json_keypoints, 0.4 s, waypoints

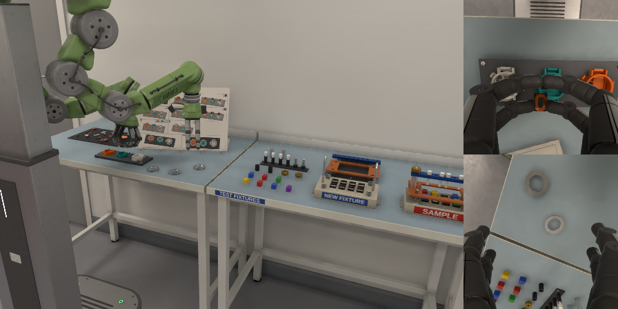R 372 -367 135, 0 0 -100, 89 46 0, 126, tips 18 -74 147, 18 74 147, -18 74 147, -18 -74 147. L 370 -44 54, -22 0 -97, 0 100 0, 0, tips 19 8 130, 18 -5 130, -18 -14 131, -18 14 131. Base. Camera -878 -1041 612, 87 35 -36, 38 -92 1
{"right": {"points": [372.1, -367.1, 255.0, 307.5, -401.3, 135.0, 436.9, -333.4, 135.0], "thumb": [18.4, -73.8, 146.7], "index": [18.4, 73.7, 146.7], "middle": [-18.4, 73.7, 146.7], "ring": [-18.4, -73.7, 146.7]}, "left": {"points": [397.2, -44.6, 170.8, 370.4, -34.0, 53.9, 370.4, -54.0, 53.8], "thumb": [18.7, 8.1, 130.2], "index": [18.4, -4.9, 130.0], "middle": [-18.4, -14.0, 131.4], "ring": [-18.4, 14.2, 131.5]}, "base": [0.0, 0.0, 0.000]}

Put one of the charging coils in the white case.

{"right": {"points": [371.9, -367.4, 254.8, 307.5, -401.5, 134.7, 436.9, -333.6, 135.0]}, "left": {"points": [382.1, -96.9, 155.8, 355.0, -86.7, 38.9, 354.8, -107.1, 39.0], "thumb": [18.7, 6.9, 129.5], "index": [18.4, -2.2, 128.9], "middle": [-18.4, -9.2, 129.4], "ring": [-18.4, 9.4, 129.4]}, "base": [-0.1, 0.0, 0.000]}
